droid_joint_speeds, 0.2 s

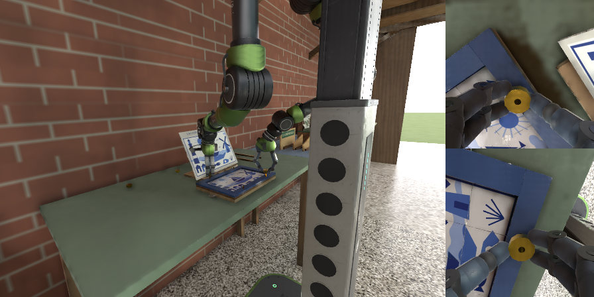R joints -41 -40 106 -24 -30 -144, 211 -138 64, -1 0 -100, -93 -37 1, 17, tips 0 -18 145, 12 17 146, -12 17 146. L joints -27 -9 86 12 -38 161, 404 39 61, 0 0 -100, 78 -63 0, 17, tips 0 17 145, 12 -17 146, -12 -17 146. Torso joints 832. Base. Camera -235 656 358, 65 -73 -21, -75 -66 -3

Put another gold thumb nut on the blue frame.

[-0.01, 0.01, -0.04, -0.03, 0.03, 0.04, 0.98, 0.000, 0.000, 0.000, 0.000, 0.000, 0.000, 0.000, 0.000, 0.000, -0.01, 0.01, -0.05, 0.00, 0.04, 0.00, 0.98, 0.000, 0.000, 0.000, 0.000, 0.000, 0.000, 0.000, 0.000, 0.000, 0.000, 0.000, 0.000, 0.00]
